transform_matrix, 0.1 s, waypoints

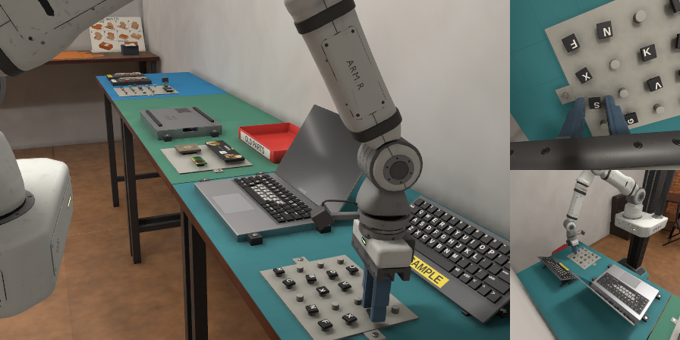R 602 -83 823, -1 0 -100, 11 99 0, 26. Base. Camera 275 -680 1256, 22 92 -32, 97 -23 1
matrix: -0.994 0.112 -0.009 0.602 0.112 0.994 -0.004 -0.083 0.009 -0.005 -1.000 0.823; gripper: 0.026
base: 0.000 0.000 0.000

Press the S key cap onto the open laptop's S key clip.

matrix: -0.994 0.108 -0.008 0.602 0.108 0.994 -0.006 -0.083 0.007 -0.007 -1.000 0.823; gripper: 0.016
base: 0.001 0.000 0.000
